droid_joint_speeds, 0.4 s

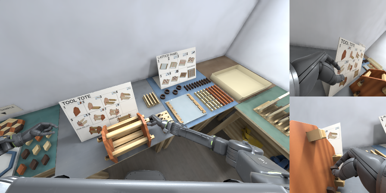R joints 29 34 -77 79 9 20 88, 433 6 87, -14 87 -48, 91 30 27, 0, tips 13 30 104, 15 45 106, 6 37 54, -8 34 50, -17 32 45. L joints -24 82 -29 66 16 70 125, 331 484 200, 7 -94 -32, -99 -11 9, 8, tips 12 -25 105, 13 -53 105, 5 -36 62, -8 -33 56, -18 -33 50. Torso joints 923. Base. Camera 128 4 738, 63 1 -78, 2 -100 0

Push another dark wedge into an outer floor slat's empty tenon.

[-0.05, 0.00, 0.05, 0.02, 0.02, -0.04, -0.02, 1.00, 0.000, 0.000, 0.000, 0.000, 0.000, 0.000, 0.000, 0.000, 0.000, 0.000, 0.000, 0.000, 0.000, 0.000, 0.000, 0.00, 0.00, 0.00, 0.00, 0.00, 0.00, 0.00, 0.91, 0.000, 0.000, 0.000, 0.000, 0.000, 0.000, 0.000, 0.000, 0.000, 0.000, 0.000, 0.000, 0.000, 0.000, 0.000, 0.000, 0.000, 0.000, 0.000]
